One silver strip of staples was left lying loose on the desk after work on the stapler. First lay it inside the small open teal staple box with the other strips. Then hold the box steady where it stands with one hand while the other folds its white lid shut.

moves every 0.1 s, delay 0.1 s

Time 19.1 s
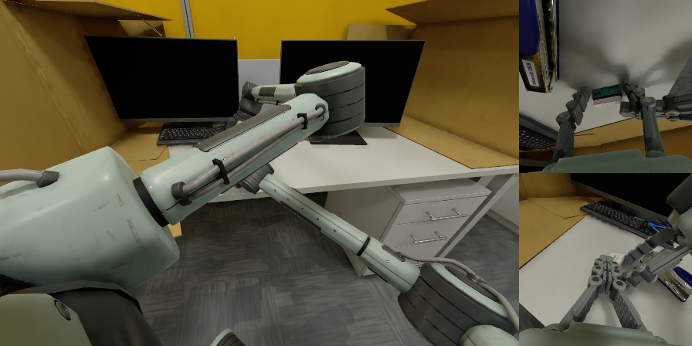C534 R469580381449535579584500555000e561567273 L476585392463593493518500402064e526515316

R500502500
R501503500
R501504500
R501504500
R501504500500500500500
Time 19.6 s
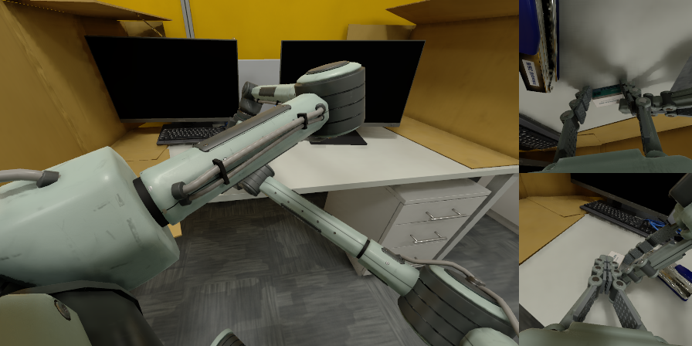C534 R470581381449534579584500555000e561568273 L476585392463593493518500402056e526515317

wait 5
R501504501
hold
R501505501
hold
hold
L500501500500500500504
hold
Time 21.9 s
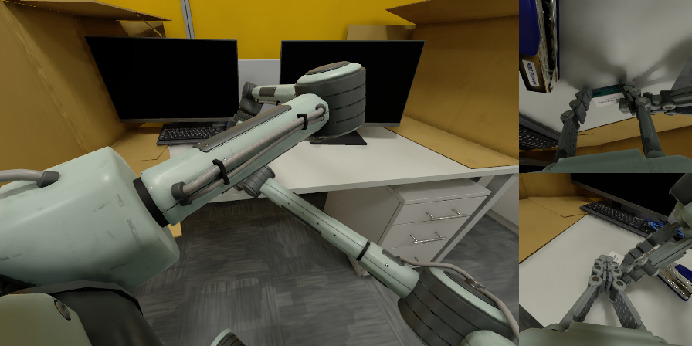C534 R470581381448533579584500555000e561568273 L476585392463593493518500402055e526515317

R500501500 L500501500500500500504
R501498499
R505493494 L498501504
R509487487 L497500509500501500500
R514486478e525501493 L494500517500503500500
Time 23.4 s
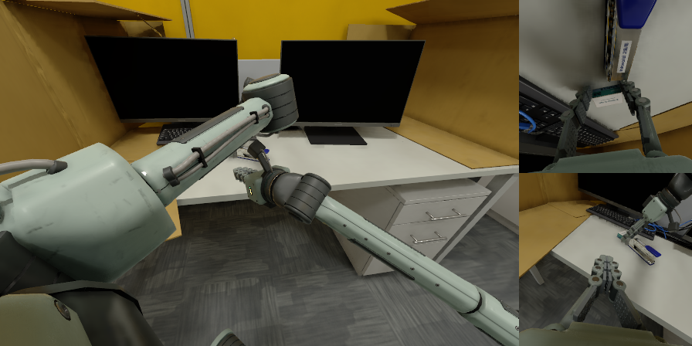C534 R489569352449534579584500555000e589572259 L476585422463593506484500401055e506521334

hold
hold
L500500500500501500511
hold
hold
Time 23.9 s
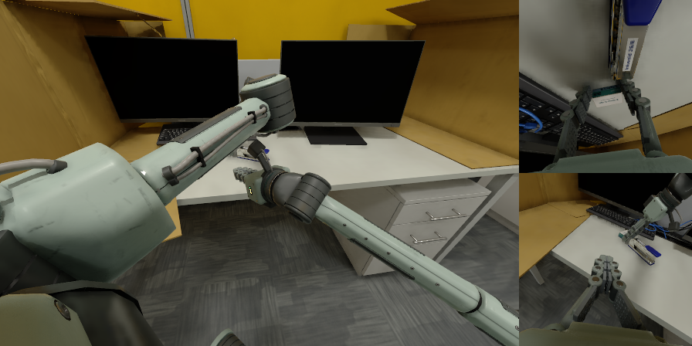C534 R489569352449534579584500555000e589572259 L476585423463593507483500401055e506521335

hold
hold
hold
hold
L501497500
L502492500
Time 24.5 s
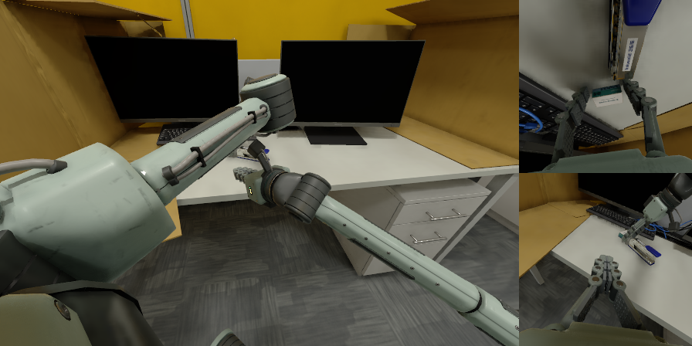C534 R489569352449534579584500555000e589572259 L476585423463593507483500401066e506520335

L502483497
L501474493
L499467486
L496464480
L496469480
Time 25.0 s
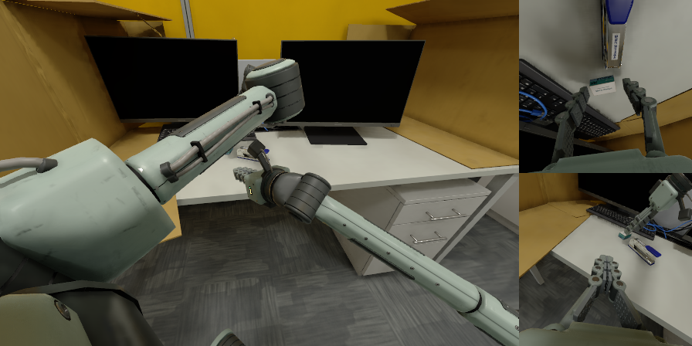C534 R489569352449534579584500555000e589572259 L476572419463593507483501402066e512511329

L497479485
R500500500 L498490492
hold
hold
hold
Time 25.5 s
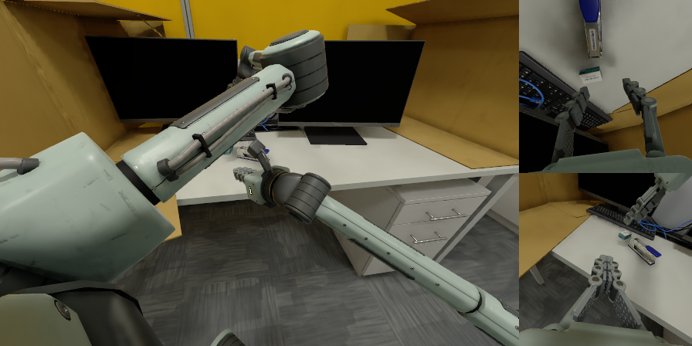C534 R489569352449534579584500555000e589572259 L475564413463593507483501402066e515507326

L500500500
hold
hold
hold
hold
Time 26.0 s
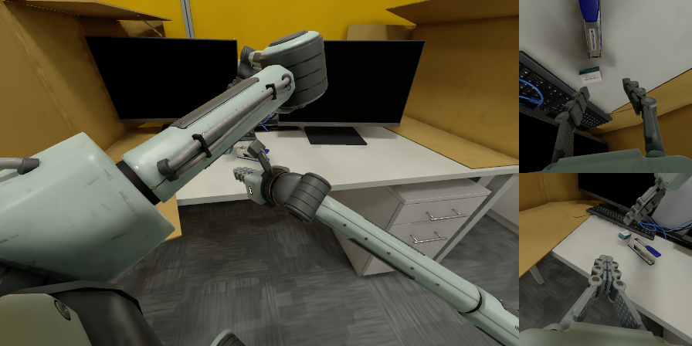C534 R489569352449534579584500555000e589572259 L475564413463593507483500401066e514507326

hold
hold
hold
hold
hold
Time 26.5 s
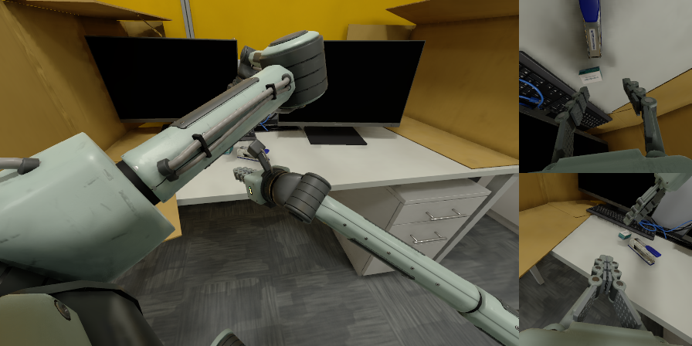C534 R489569352449534579584500555000e589572259 L475564413463593507483500401066e514507326

done
